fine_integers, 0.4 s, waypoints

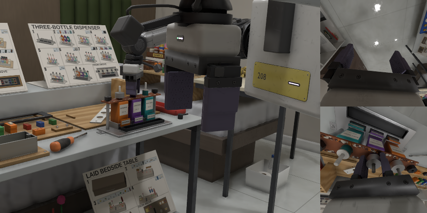R 292 -559 138, 0 0 -100, 58 81 0, 33. L 506 347 294, 0 0 -100, 0 -100 0, 94. Base. Camera 719 740 400, -37 -90 -23, -93 38 4
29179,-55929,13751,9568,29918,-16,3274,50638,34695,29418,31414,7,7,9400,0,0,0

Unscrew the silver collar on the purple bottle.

29044,-55966,13771,-146,31424,33,4774,50611,34699,29422,31413,6,8,9400,1,-6,-1
